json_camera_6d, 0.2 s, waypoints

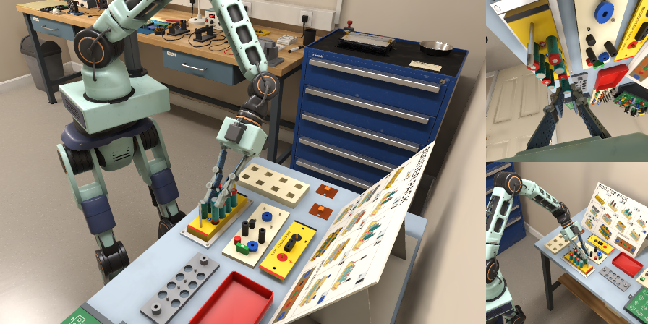R -62 81 838, -40 91 -9, 84 32 -44, 17. Base. Camera 1488, 3 -83 -56
{"arm": {"position": [-0.062, 0.081, 0.838], "rotation": [0.372, 0.251, 0.894, 0.840, 0.319, -0.439], "gripper": 0.017}, "base": [0.000, 0.000, 0.000]}

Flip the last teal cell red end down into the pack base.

{"arm": {"position": [-0.063, 0.087, 0.839], "rotation": [0.372, 0.251, 0.893, 0.840, 0.318, -0.440], "gripper": 0.009}, "base": [0.000, 0.000, 0.000]}
